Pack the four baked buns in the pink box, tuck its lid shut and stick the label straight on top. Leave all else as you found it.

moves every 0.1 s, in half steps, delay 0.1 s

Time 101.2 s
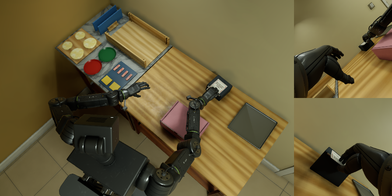C565 R584826417550574544556433548010t513527604i517549605m504549606r490550602l476548592e534783316 L477806410556578528431562463073t512503605i518418605m503418605r490418602l478421590e364774374

Ri500496500r500496500
R501496498t500502500i500499500m500498500r500495500l500499500 L504498497500502500500
R504484500t501509498i500498499m501497499 L516498494500508500500
R508468502t501512497 L534498490501516498500
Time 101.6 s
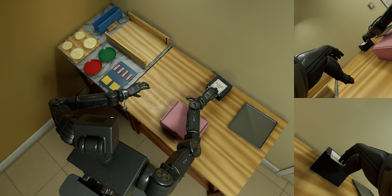C565 R584826417550574544556433549009t512526605i517547606m503549605r490545602l477544592e534783316 L477806410556578528431562463073t512503605i518418605m503418605r490418602l478421590e364774374

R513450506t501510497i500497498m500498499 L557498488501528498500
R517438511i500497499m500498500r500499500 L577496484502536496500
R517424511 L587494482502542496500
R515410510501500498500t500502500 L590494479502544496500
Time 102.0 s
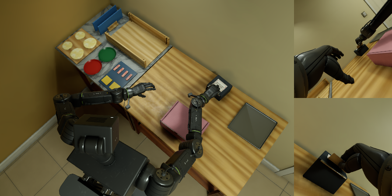C565 R586818418550574544556433549000t513535602i517545604m504546605r490543602l477544592e536782315 L487806408561577519427563474073t512503605i518418605m503418605r490418602l478421590e369774379

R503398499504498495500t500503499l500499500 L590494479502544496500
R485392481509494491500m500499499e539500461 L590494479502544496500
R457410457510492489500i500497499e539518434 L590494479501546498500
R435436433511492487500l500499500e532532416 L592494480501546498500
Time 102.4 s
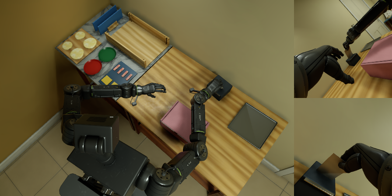C565 R585800417552571547553430548000t513535602i517545604m504545604r490543602l477543592e543782309 L504805404566575502425566496073t512503605i518418605m503418605r490418602l478421590e387767392

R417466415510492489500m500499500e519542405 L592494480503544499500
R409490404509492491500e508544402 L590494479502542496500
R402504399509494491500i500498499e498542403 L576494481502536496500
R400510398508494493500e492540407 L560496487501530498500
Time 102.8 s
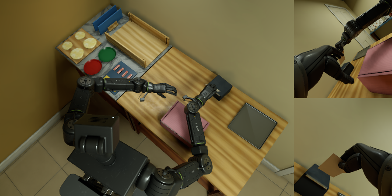C565 R571796403554566553547424546000t513535602i518544604m504545605r490543602l477543592e546789293 L519804401565574486427567515073t512503605i518418605m503418605r490418602l478421590e406761397

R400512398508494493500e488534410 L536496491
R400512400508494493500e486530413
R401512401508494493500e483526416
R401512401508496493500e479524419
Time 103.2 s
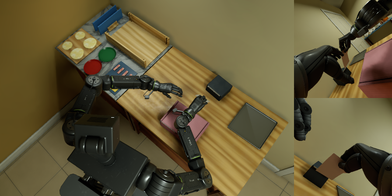C565 R557798389554562557543421545000t513535602i518544604m504545605r490543602l477543592e544793281 L523804400564574481428567520073t512503605i518418605m503418605r490418602l478421590e412760397

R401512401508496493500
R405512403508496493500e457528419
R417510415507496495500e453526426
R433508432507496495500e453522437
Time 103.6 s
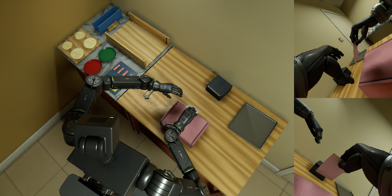C565 R542799373555557561538418542000t513535602i518544604m504545605r490543602l477543592e541797268 L523804400564574481428567520073t512503605i518418605m503418605r490418602l478421590e413760397

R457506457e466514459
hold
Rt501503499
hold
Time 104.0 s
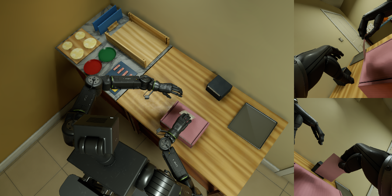C565 R535800366555554563536416541000t513535602i518544604m504545605r490543602l477543592e535799260 L523804400564574481428567520073t512503605i518418605m503418605r490418602l478421590e413760397

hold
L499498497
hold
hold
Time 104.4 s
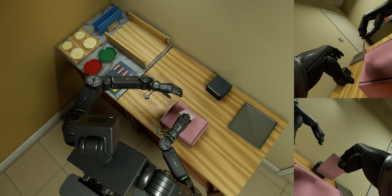C565 R535800366555554563536416541000t514535602i518544604m504545605r490543602l477543592e534800259 L523804400564574481428567520073t512503605i518418605m503418605r490418602l478421590e413760397

R496500498
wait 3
R496518494
R494538490501500498500 L502500496
R488552483502498496500 L515502483
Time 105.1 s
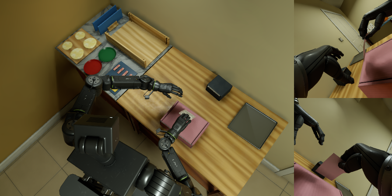C565 R535801366555554563536416541000t514535602i518544604m504545605r490543602l477543592e534800259 L523804400564574481428567520073t512503605i518418605m503418605r490418602l478421590e413760397

R484556479503498495500 L534506463
R481554475 L557510441
R479550474504500497500 L575514423
R480546477 L587516413
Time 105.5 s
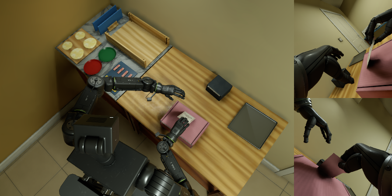C565 R533810363556552564534415540000t514535602i518544604m504545605r490543602l477543592e532800256 L528805395564574481428567520073t512503605i518418605m503418605r490418602l478421590e416762396

R483544481500500500500 L590518410501500498500
R485542484499500502500e471510486 L583524416
R488536488496500503500e471510486 L571532428
R491526491 L554538444
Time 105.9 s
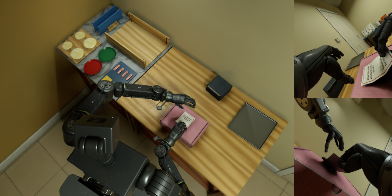C565 R530817360556552565534414539000t514535602i518544604m504545605r490543602l477543592e529801254 L542808382564574481429567520073t512503605i518418605m503418605r490418602l478421590e429767391

L537540460
L520536477
L508530488
hold
